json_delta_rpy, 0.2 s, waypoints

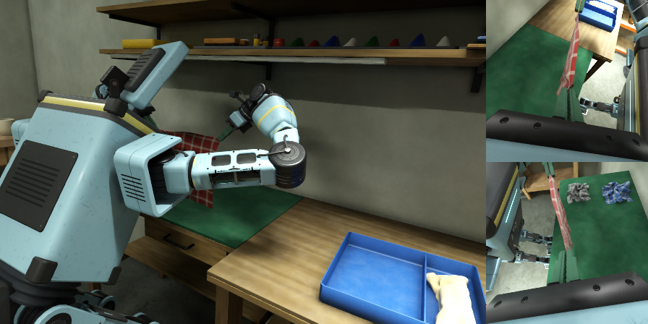R 401 -229 299, -11 69 -72, 99 16 0, 2. L 350 40 296, 11 -68 -72, -99 -16 0, 2. Base. Camera -514 -824 513, 84 46 -27, 49 -87 5

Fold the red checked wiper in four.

{"right": {"position": {"x": 0.2, "y": -0.4, "z": 0.1}, "grip": 0.03}, "left": {"position": {"x": -0.1, "y": 0.3, "z": 0.1}, "grip": 0.04}}
